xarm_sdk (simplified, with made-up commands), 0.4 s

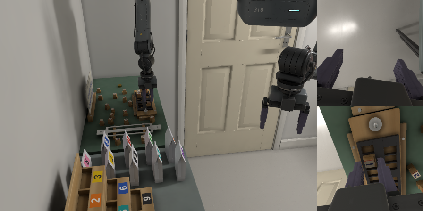R 106 -567 72, 0 0 -100, 42 -91 0, 28. L 565 29 291, 0 0 -100, 0 -100 0, 94. Base. Camera 1365 -96 773, -83 -27 -48, -30 95 -2
right.set_servo_cartesian([105.6, -567.5, 71.8, -179.9, 0.2, 24.8])
right.set_gripper_position(252)
left.set_servo_cartesian([564.9, 29.2, 291.2, 180.0, 0.0, 0.0])
left.set_gripper_position(850)
base.move(0.0, 0.0, 0.0)

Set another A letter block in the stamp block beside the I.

right.set_servo_cartesian([155.0, -587.7, 83.6, -180.0, 0.2, 31.5])
left.set_servo_cartesian([565.0, 29.2, 291.2, 180.0, 0.0, 0.0])
